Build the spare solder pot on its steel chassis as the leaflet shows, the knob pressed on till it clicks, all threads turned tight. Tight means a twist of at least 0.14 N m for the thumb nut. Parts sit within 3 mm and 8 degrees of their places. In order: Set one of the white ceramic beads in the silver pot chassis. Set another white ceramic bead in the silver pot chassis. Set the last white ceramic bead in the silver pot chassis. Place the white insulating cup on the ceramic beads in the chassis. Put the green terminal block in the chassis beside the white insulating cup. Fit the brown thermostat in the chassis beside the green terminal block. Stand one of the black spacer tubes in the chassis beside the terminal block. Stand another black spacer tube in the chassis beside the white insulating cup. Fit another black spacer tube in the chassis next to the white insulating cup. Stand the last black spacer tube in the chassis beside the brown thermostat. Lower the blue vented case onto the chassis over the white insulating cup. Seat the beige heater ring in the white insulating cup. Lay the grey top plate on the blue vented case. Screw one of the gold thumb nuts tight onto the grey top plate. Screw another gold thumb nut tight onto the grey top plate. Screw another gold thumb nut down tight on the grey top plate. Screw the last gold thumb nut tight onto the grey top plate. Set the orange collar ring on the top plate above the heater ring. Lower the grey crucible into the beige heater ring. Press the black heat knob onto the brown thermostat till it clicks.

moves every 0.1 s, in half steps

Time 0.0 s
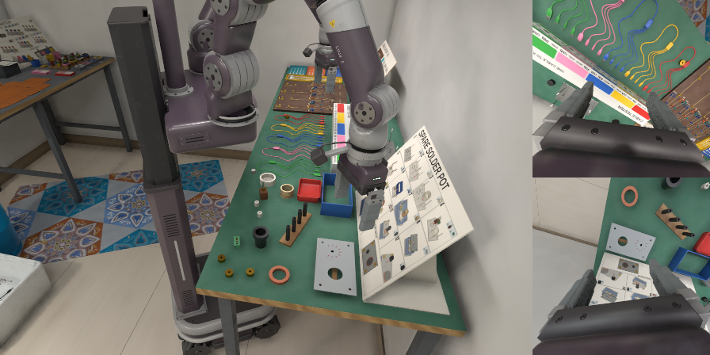C536 R544616379499600500469499595094e511504409 L554616560499600500469500595094e506510546

R497498501 L497498501
B500501498
B499503492
B498506485
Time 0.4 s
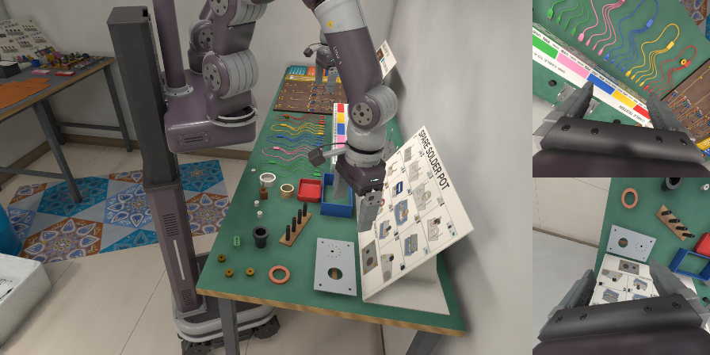C536 R542616378499600500471499596094e510504409 L555616558499600500471500596094e506510546

B497509477
B496512469
B495515462
B494517455
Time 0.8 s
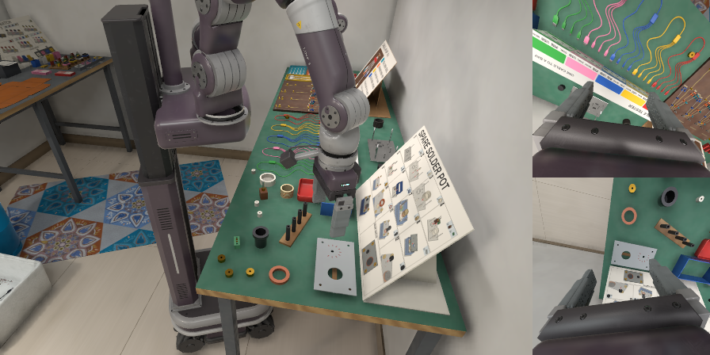C536 R527616374499600501481499598094e501504408 L558616552499600500481500598094e508510545

B494520448
B494522442
B493524437
B492526432
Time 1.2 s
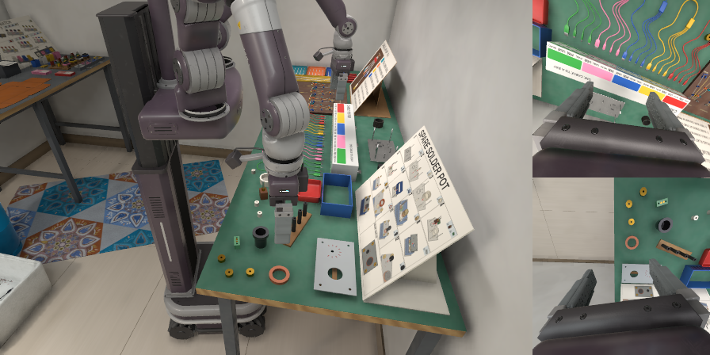C536 R502616371499600501498499600094e482504409 L564616540499600500499500600094e513510542

B492529428
B491530424
B491531421
B491532419
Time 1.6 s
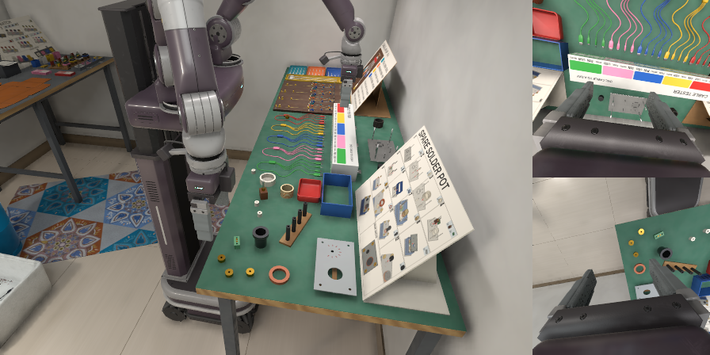C536 R467616374499600501522499598094e458504415 L568615524499600500522500598094e519510537

B491532418
B491532417
B491532416
B491532417
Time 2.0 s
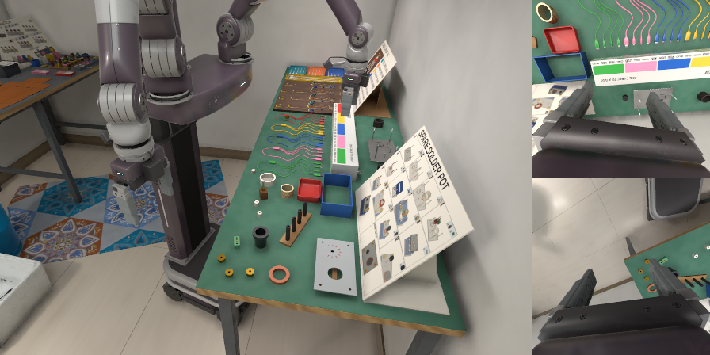C536 R433616385500600501546499589094e434504427 L568616505499600501546500589094e524510531

B491532419
B492531421
B492530423
B492528428
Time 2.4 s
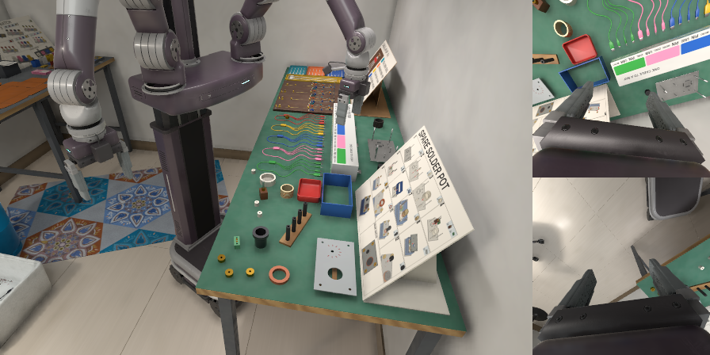C536 R404616403500600501565499576094e415504444 L563616489499600501565500576094e527510524

B492526432
B493524437
B493523443
B494520448
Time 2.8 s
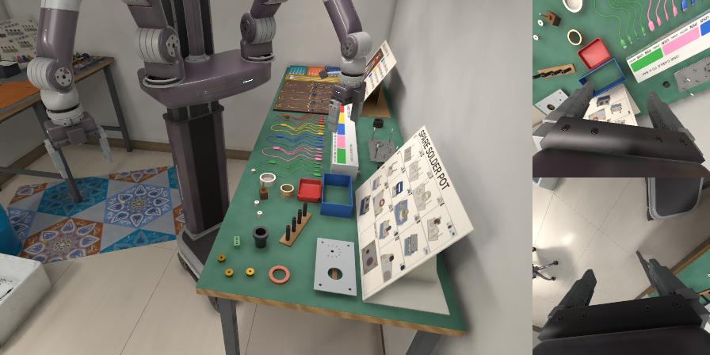C536 R385616422500600501578499562094e403504461 L557616477499600501578500562094e528510517

B495517455
B495515462
B496512469
B497509476
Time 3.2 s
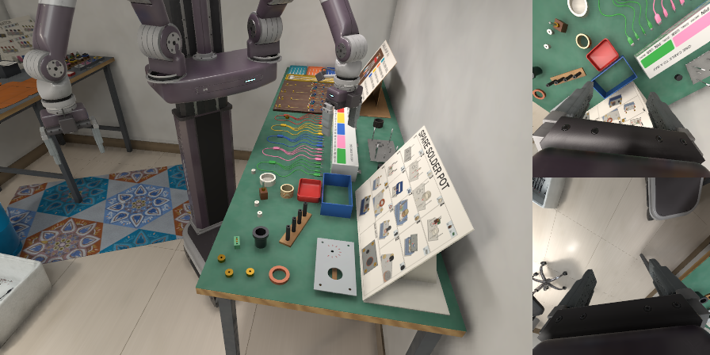C536 R375616435500600501584499554094e397504473 L553616470499600501585500553094e527510514

B498506484
B499503492
hold
hold
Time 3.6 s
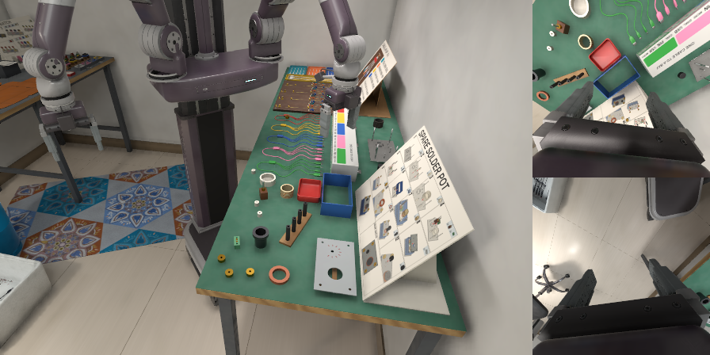C536 R374616437500600501586499552094e396504476 L552616469499600501586500552094e527510513

hold
hold
hold
R501502503 L501504503
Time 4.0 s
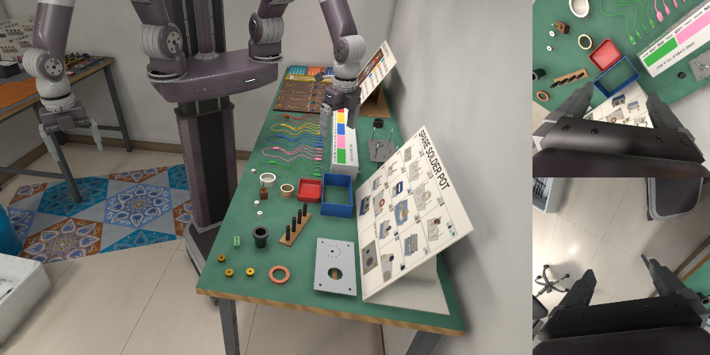C536 R374616437500600501586499552094e396504476 L552616469499600501586500552094e527510513

R501514503e500516500 L501516503e500518500
R501530503e502534501 L501530503e500534500
R501544503e500544500 L501542503e500544500
R501552503e497548493 L501552503e502548497
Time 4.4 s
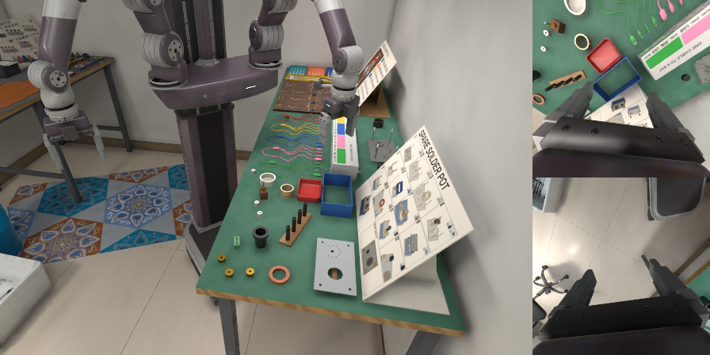C536 R374624437500600501586499552094e395510475 L552624469499600501586500552094e528516512

R501550503e499548494 L501550503e503548495
R501538503e500542500 L501540503e501542498
R501536503e502540501 L501536503e500540500
R501536503e500540500 L501536503e500540500
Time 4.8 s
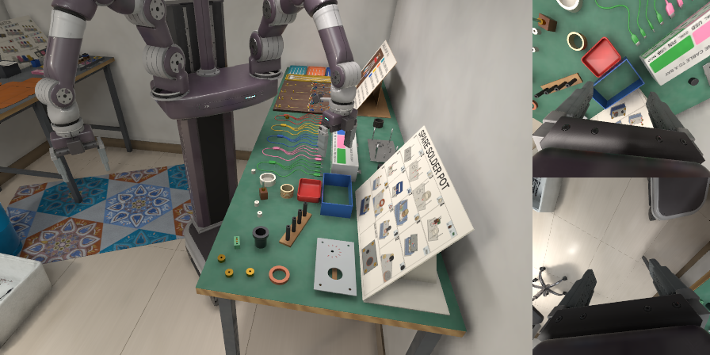C536 R374634437500600501586499552094e395520475 L552633469499600501586500552094e528526512

R501538503e500540500 L501538503e500542500
R501534503e502538501 L501536503e499540502
R501526503e503534507 L501526503e498534503
L501510503
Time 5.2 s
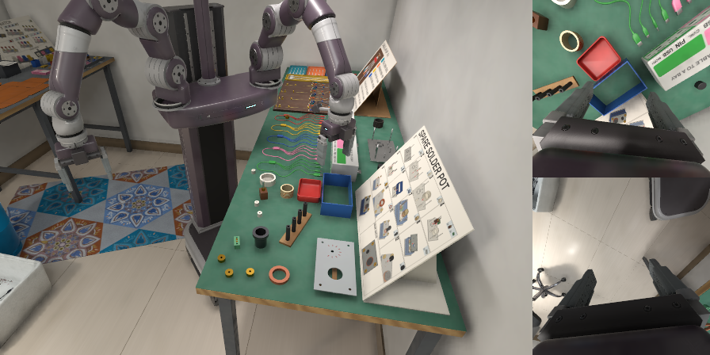C536 R374641437500600501586499552094e395528475 L552640469499600501586500552094e528534513

hold
hold
hold
hold
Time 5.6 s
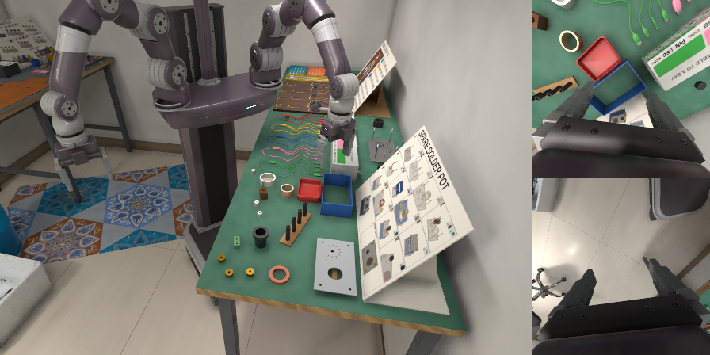C536 R374640437500600501586499552094e396529476 L552640469499600501586500552094e527534513

hold
hold
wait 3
L493484500
L482472495500502500490
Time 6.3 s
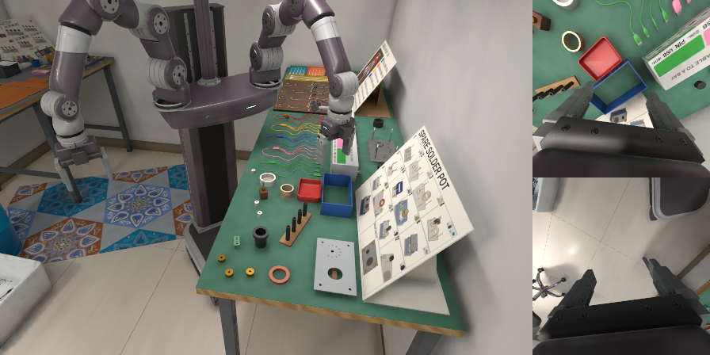C536 R374640437500600501586499552094e396529475 L551638468500600501586500551093e527534513

L457490489500508500500
L431518482500512500491
L418536476500514500500
L413540473499514502491
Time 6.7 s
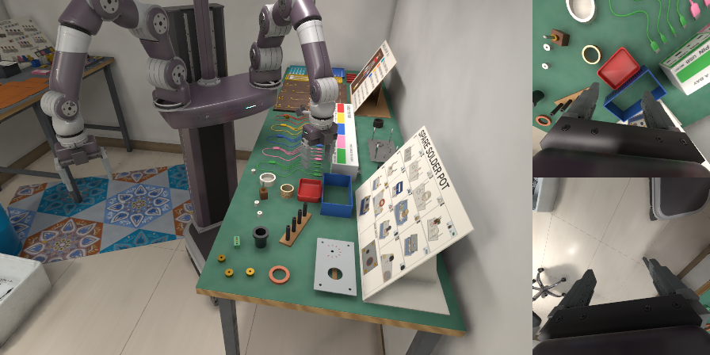C536 R374640437500600501586499552094e396529475 L536642464500600501590499544066e520534510

L412540475499514502500
L413540476499514502491
L412542475499516502500
L412542475499516502491
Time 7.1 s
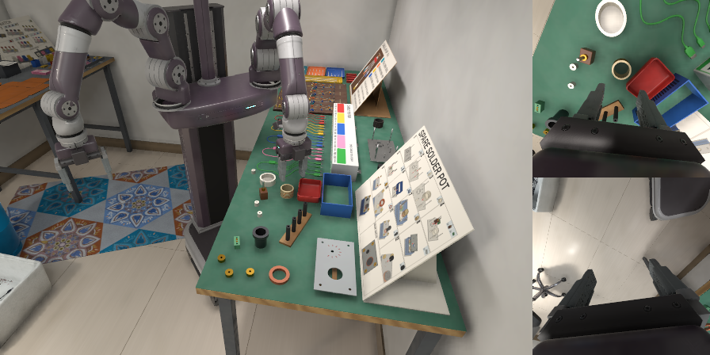C536 R374640437500600501586499552094e396529476 L516652458500600502594499533048e510540503

L413540473497514501500
L412540475499514502492
L418538476499514502500
L426534479499512502497
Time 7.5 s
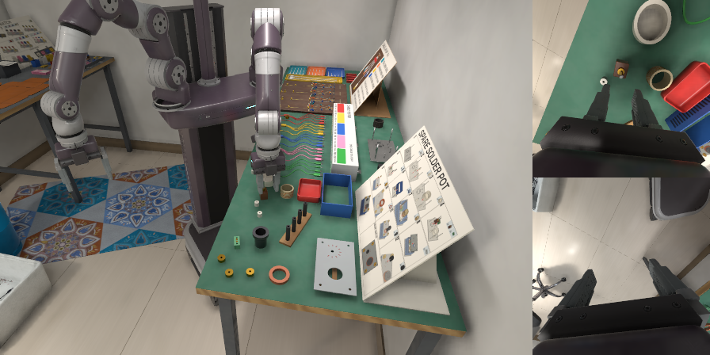C536 R374640437500600501586499552094e396529476 L498660453500600502597499523037e500547497

L446524485499508502500
L465516492497506501500
L483508497
hold
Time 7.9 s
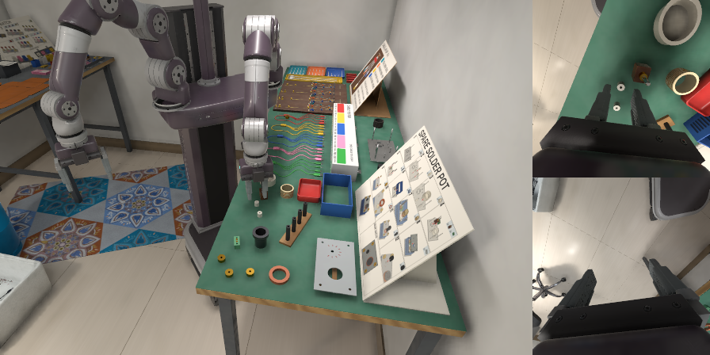C536 R374640437500600501586499552094e396529476 L491663451500600501598499520037e494552494

L500498500499500502500
hold
L501498503
hold
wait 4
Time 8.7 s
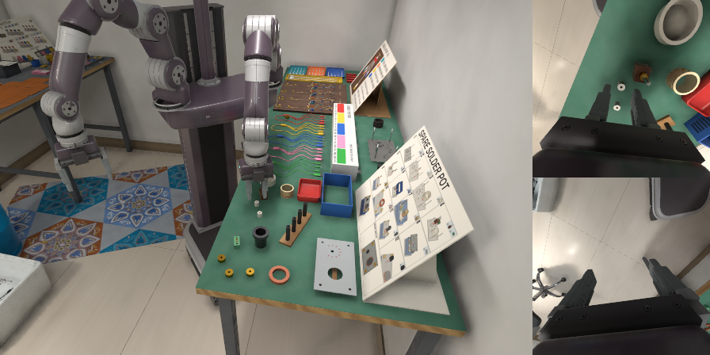C536 R374640437500600501586499552094e396529476 L491663451500600501598500520037e494552494

L501516503
L501532503
L501536503
L501530503
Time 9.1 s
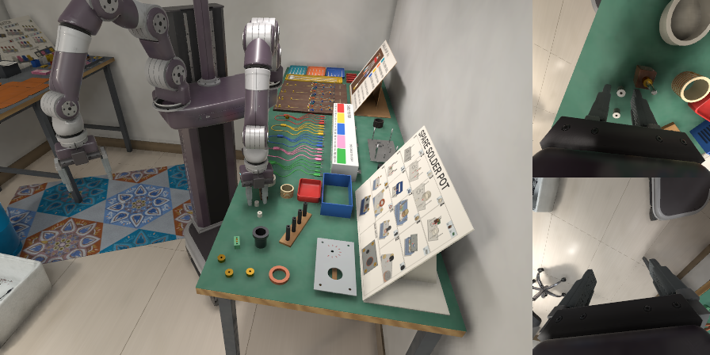C536 R374640437500600501586499552094e396529476 L491670451500600501598500520037e494556493

L501518503
hold
hold
L501496503500500500497
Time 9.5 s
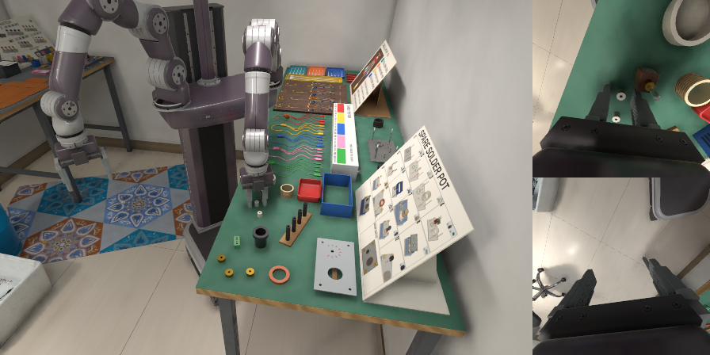C536 R374640437500600501586499552094e396529476 L491672451500600501598500520035e494558492

hold
L499498502500500500497
hold
L501498503500500500497
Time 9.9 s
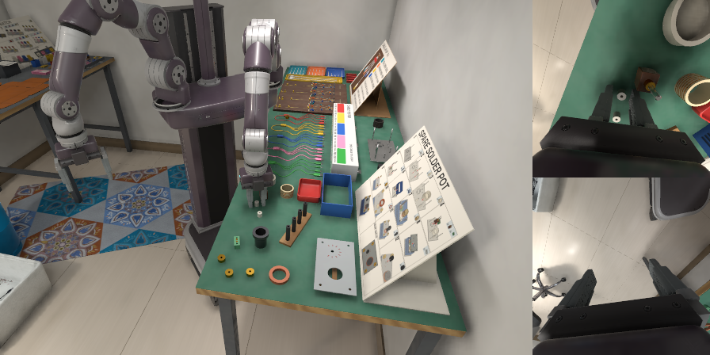C536 R374640437500600501586499552094e396529476 L491671451500600501598500520028e494558492

hold
L502498501500500500497
hold
L501498503500500500497
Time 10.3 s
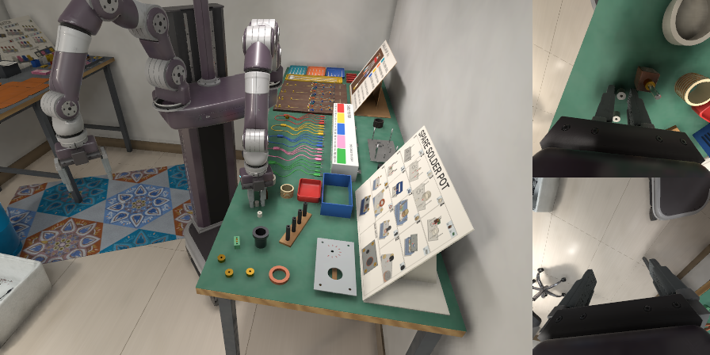C536 R374640437500600501586499552094e396529476 L491671451500600501598500520022e494558492

hold
L501498503499500502497
hold
L501500503500500500497
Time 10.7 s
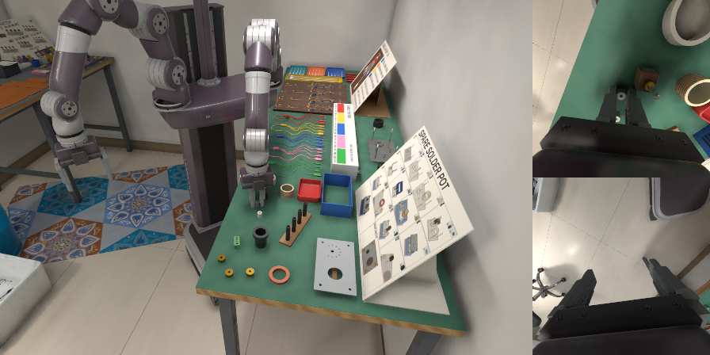C536 R374640437500600501586499552094e396529476 L491671451499600501598501520016e495558492

hold
L501498503500500500497
hold
L501498503498500499497
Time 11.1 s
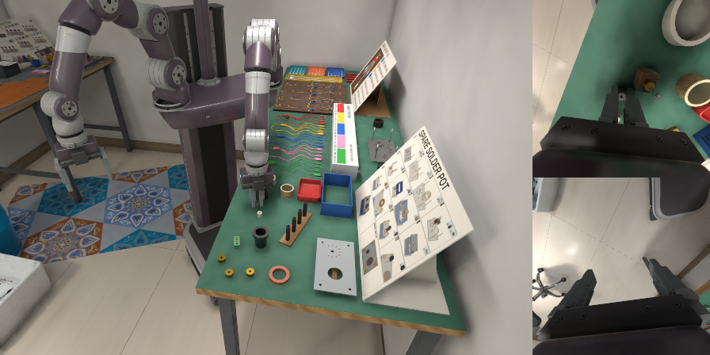C536 R374640437500600501586499552094e396529476 L491672451500600501598500520014e495558492

hold
L499498502500500500500
hold
L502500501
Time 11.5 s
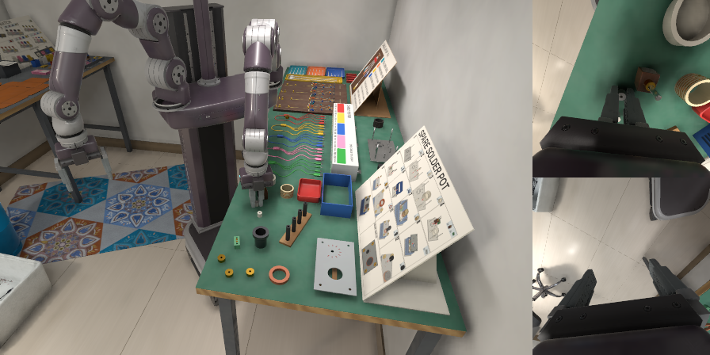C536 R374640437500600501586499552094e396529476 L491672451500600501598500520014e494558492

hold
hold
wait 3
L500496504
hold
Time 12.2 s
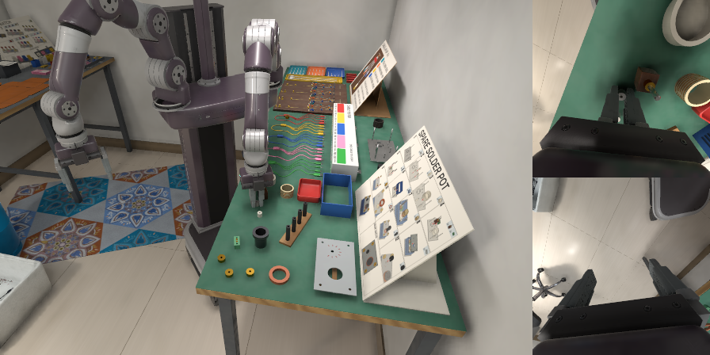C536 R374640437500600501586499552094e396529476 L491671451500600501598500520014e494558492

hold
hold
L501480503
L502456504
L501430503
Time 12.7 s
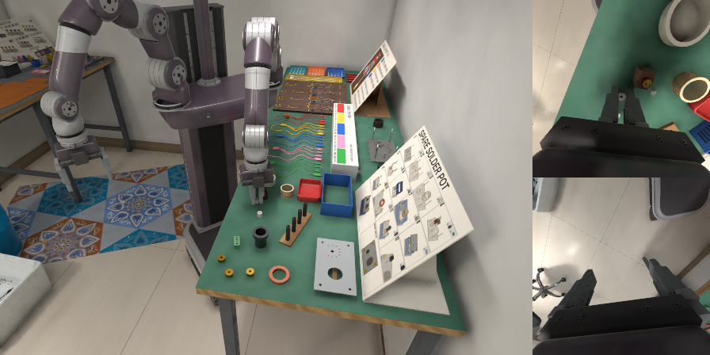C536 R374640437500600501586499552094e396529476 L491667451500600501598500520014e494554493

L504414505
L520412513
L542424524
L564452538
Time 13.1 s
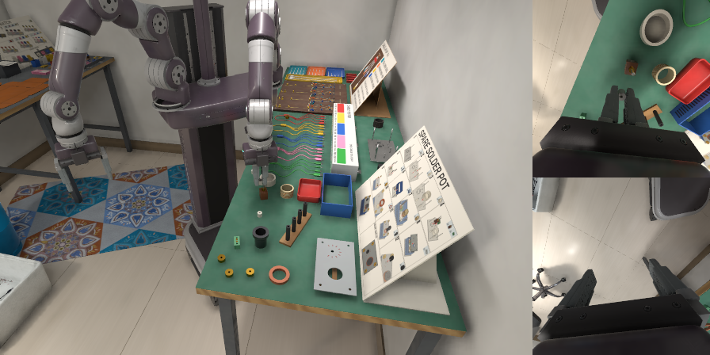C536 R373640437500600501586499552094e396529476 L496650453500600500598500520014e497541501

L582482550
L592496553
L592498553
L593498554501502498500
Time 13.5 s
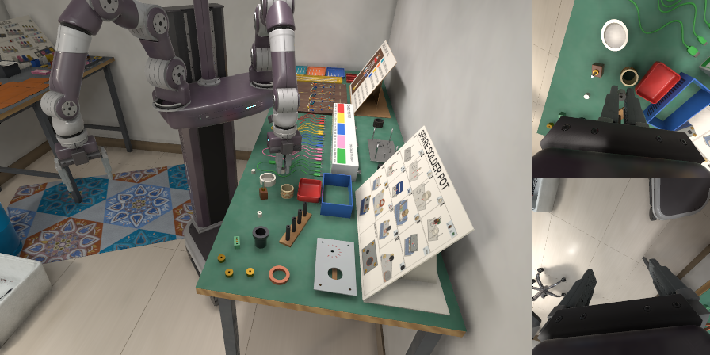C536 R374640437500600501586499552094e396529475 L514647463499600500598501520014e508535507

L593498554
L594498557
L592498556
L593498554
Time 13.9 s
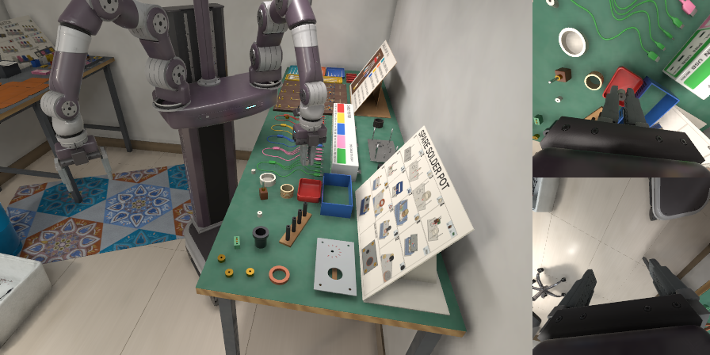C536 R374640437500600501586499552094e396529475 L534647475499600500598501519014e519533513

L593498554
L593498554
L593498554501502498500
L593498554
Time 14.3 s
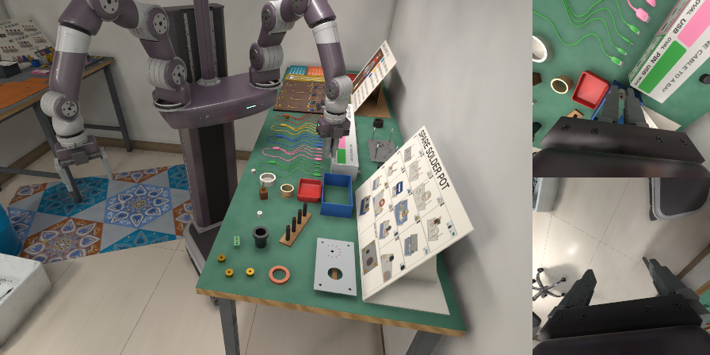C536 R374640437500600501586499552094e395529475 L554647485499600500598501518014e531533519

L593498554
L593498554
L592498556
L592498556
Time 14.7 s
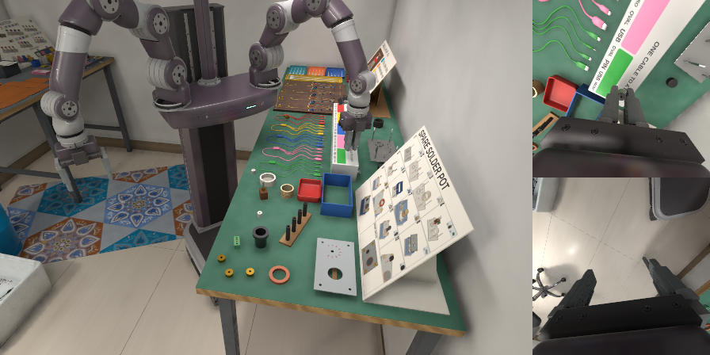C536 R374640437500600501586499552094e395529475 L573646496498600500598502518014e542534526

L595498555
L593498554
L592498556
L592498553501502498500
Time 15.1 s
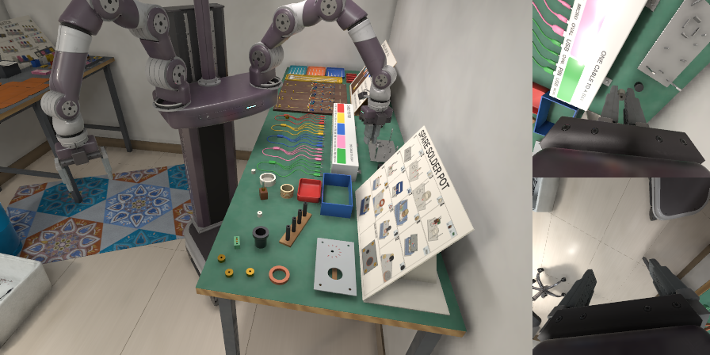C536 R374640437500600501586499552094e395529475 L593646507498600500598502518014e552539533

L592500553
L580514549
L565532539
L539552525
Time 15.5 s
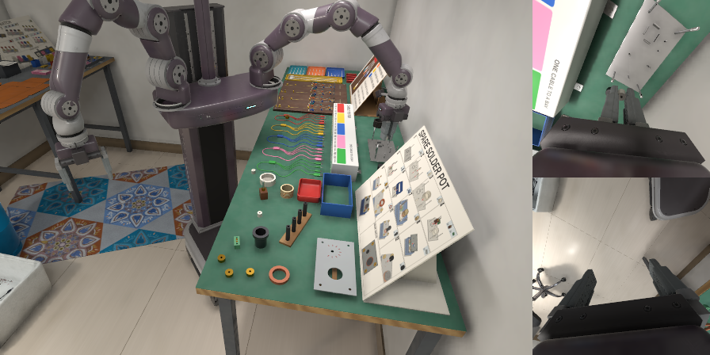C536 R374640438500600501586499552094e396529475 L610649517498600500599502517014e562548538

L515562510
L502554504
L502538501
L499522502
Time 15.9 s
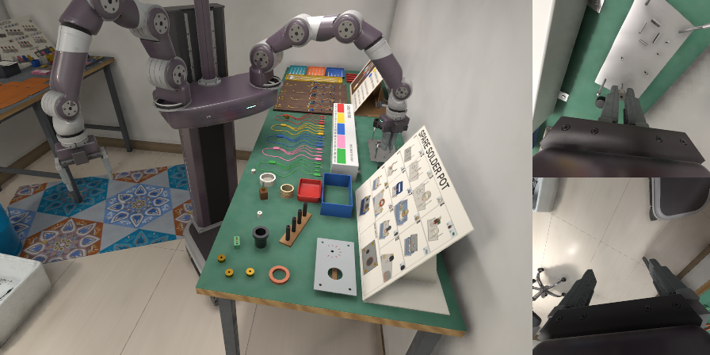C536 R374640437500600501586499552094e396529475 L613661518498600500599502517014e566556537

hold
L499500502500500500500
hold
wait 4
L498498499
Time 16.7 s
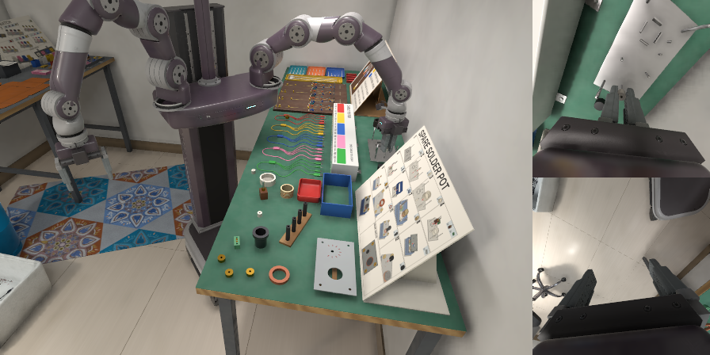C536 R374640438500600501586499552094e396529475 L613662518498600500599501517014e566557537

hold
hold
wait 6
L500500504
L500504504
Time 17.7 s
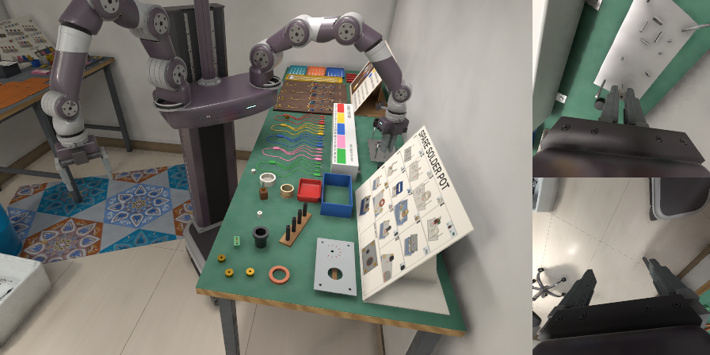C536 R374640438500600501586499552094e396529475 L613662518499600500599501517014e566557537

L501508503
L499508502
L499508502
L499508502
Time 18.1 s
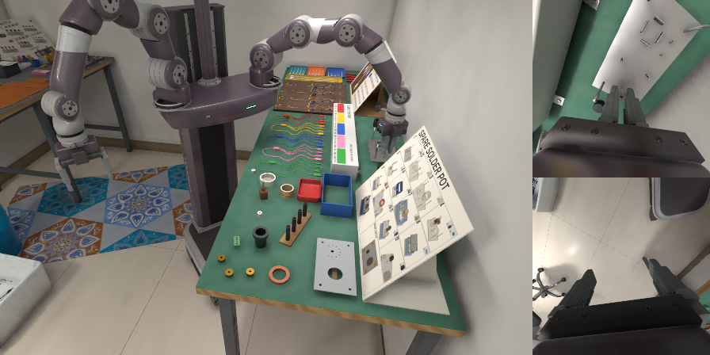C536 R374640438500600501586499552094e396529475 L613664518498600500599501517014e567558537

hold
hold
hold
L499508502
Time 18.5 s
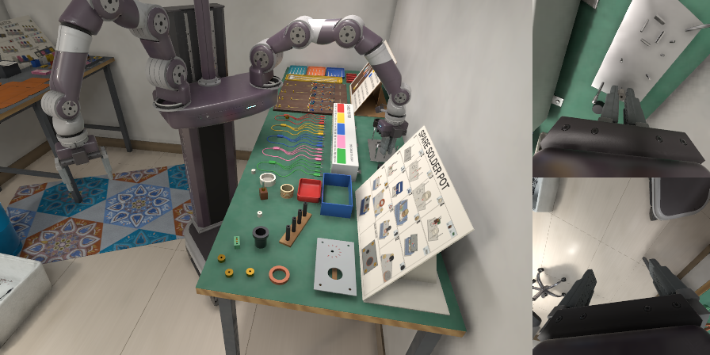C536 R374640438500600501586499552094e396529475 L613665518498600500599501517014e567559537

L499518502
L499522502
L499518502
hold
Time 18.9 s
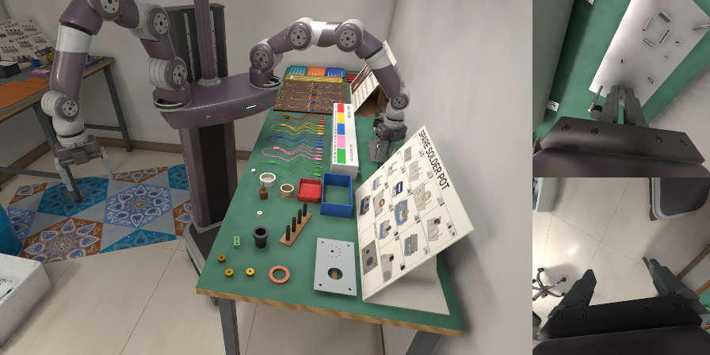C536 R374640437500600501586499552094e396529475 L613669518498600500599502517014e568562536

L499500502500500500509
hold
hold
hold
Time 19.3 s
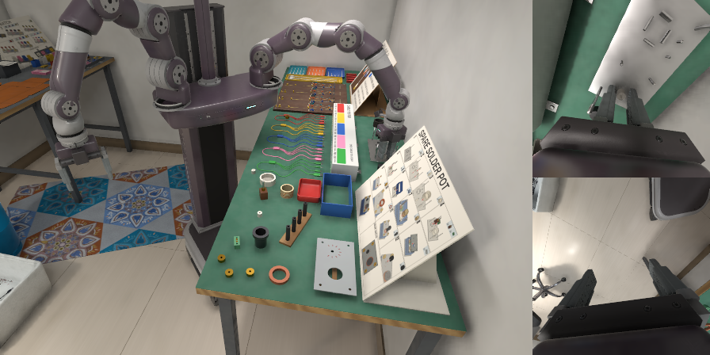C536 R374640438500600501586499552094e396529475 L613669518498600501599502517023e568562536

L499478502
L499456502
L499430502
L496412500
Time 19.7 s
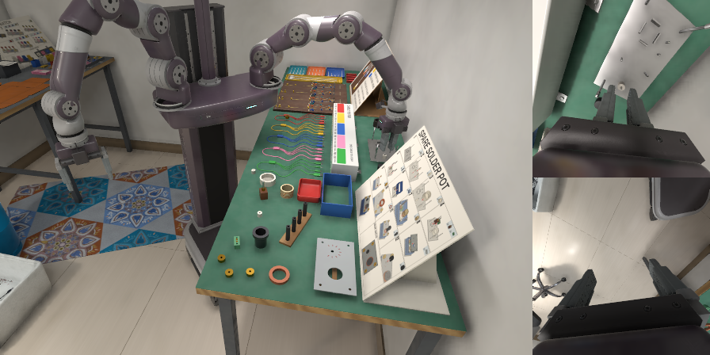C536 R374640438500600501586499552094e396529475 L613658518499600500599501517023e566556537

L481410488
L461422475
L439454459
L418484446500500500503
